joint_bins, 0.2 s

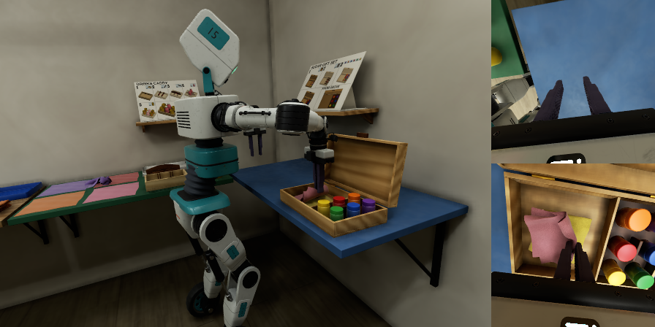R joints 71 91 -82 125 -96 82 -135, 320 -403 877, 0 -1 -100, -20 -98 0, 8. L joints 116 42 -121 113 -77 71 -35, 417 187 928, 0 0 -100, 99 -16 1, 43. Torso joints 360. Base. Camera -406 -1081 1234, 49 84 -23, 85 -52 -8

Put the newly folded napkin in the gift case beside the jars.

123 130 124 124 124 119 123 9 128 128 128 128 128 128 128 86 128 128 128 128
